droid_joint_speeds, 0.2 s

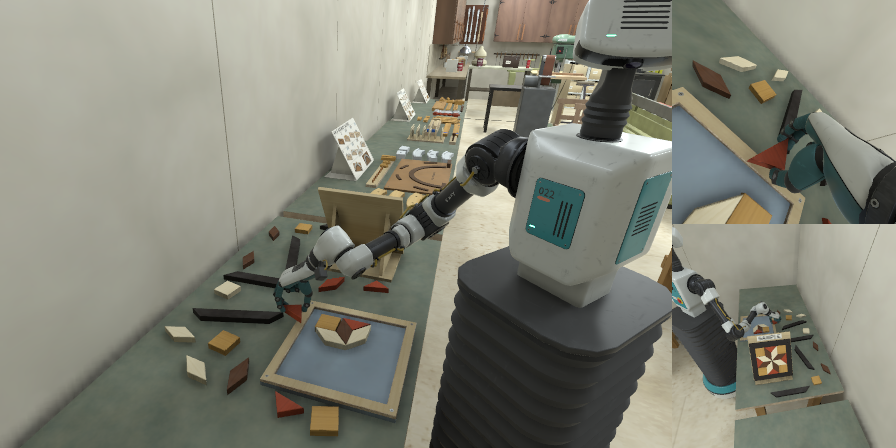R joints -17 42 112 8 -68 59, 371 -454 79, 0 -1 -100, 79 -62 1, 38, tips 15 20 124, 25 75 126, 5 71 125, -10 41 60, -22 41 54. Torso joints 418. Base. Camera 728 347 745, -47 -77 -43, -86 51 1

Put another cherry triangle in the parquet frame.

[-0.39, -0.54, 0.53, -0.68, -0.43, 0.35, 0.62, 0.000, 0.000, 0.000, 0.000, 0.000, 0.000, -0.002, 0.008, -0.003, 0.002, 0.002, 0.009, 0.004, -0.003, 0.009, 0.000, 0.000, 0.000, 0.00]
